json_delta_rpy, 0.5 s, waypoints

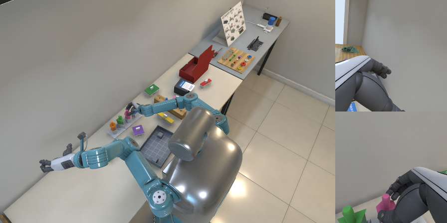R 666 -167 121, 48 46 -75, 70 -72 1, 33, tips 15 23 124, 21 70 126, 4 72 125. L 478 379 544, 84 -14 -53, -17 -99 0, 96, tips 15 12 123, 21 -106 124, 4 -106 125. Base. Camera -112 453 1381, 35 -50 -79, -79 -61 3

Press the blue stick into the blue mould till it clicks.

{"right": {"position": {"x": -29.1, "y": -28.1, "z": 59.9}, "grip": 0.34, "thumb": {"thumb_x": 0.4, "thumb_y": 0.6, "thumb_z": 0.0}, "middle": {"middle_x": 0.0, "middle_y": -1.7, "middle_z": 0.0}}, "left": {"position": {"x": -0.1, "y": 0.1, "z": 0.1}}, "base": {"forward": 0.0, "left": -0.1, "turn_left": 0.0}}
